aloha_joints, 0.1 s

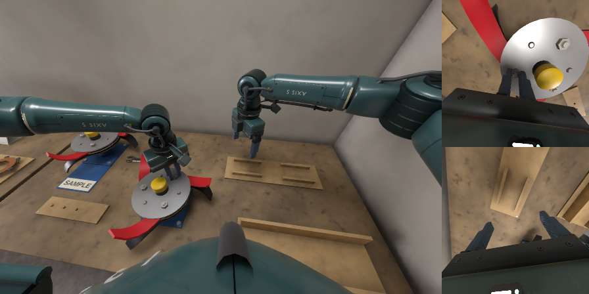R joints 98 18 -100 80 -81 83 -58, 511 -51 165, 0 0 -100, -87 -49 0, 98. L joints 100 45 -110 115 -90 76 108, 406 175 118, 1 0 -100, -63 77 0, 16. Torso joints 443. Base. Camera 113 5 526, 73 4 -69, 6 -100 0
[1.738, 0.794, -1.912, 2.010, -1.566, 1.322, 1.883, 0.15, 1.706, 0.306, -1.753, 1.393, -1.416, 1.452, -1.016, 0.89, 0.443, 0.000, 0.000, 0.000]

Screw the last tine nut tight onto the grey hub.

[1.734, 0.792, -1.908, 2.012, -1.566, 1.332, 1.394, 0.08, 1.707, 0.307, -1.753, 1.396, -1.416, 1.451, -1.014, 0.89, 0.443, 0.000, 0.000, 0.000]
